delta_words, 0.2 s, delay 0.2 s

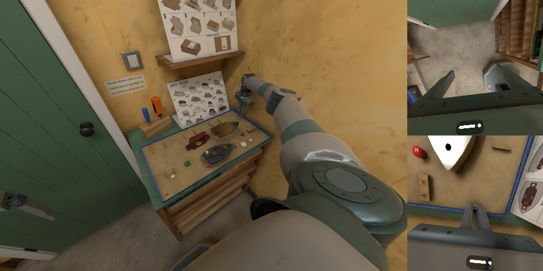R 267 588 806, 0 100 0, -54 0 84, 13. L -533 478 89, 0 100 0, 83 0 56, 128. Base. Head -34 44. Camera 621, 0 70 71, 100 0 0

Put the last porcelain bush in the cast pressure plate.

R left 10 up 42 near 18 ccw 3 close 2 L right 0 tipaway 0 B500500500
